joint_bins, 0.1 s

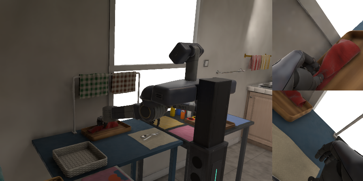R joints 60 62 -88 89 48 -55 22, 566 -255 52, 2 0 -100, 98 18 2, 48, tips 15 16 124, 21 78 126, 4 78 125, -13 78 121, -27 80 109. L joints 11 72 -101 33 51 -15 43, 778 98 31, 33 -8 -94, -92 20 -34, 0, tips 19 -44 122, 23 -60 126, 4 -56 125, -12 -55 121, -28 -53 109. Torso joints 565. Base. Camera -689 894 706, 78 -59 -22, -59 -80 4

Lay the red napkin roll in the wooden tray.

128 128 128 128 128 128 128 127 128 128 128 128 128 128 128 128 128 128 128 128 128 128 128 128 128 128 128 128 128 128 0 128 129 128 128 127 128 128 128 128 128 128 128 128 128 128 128 128 128 128
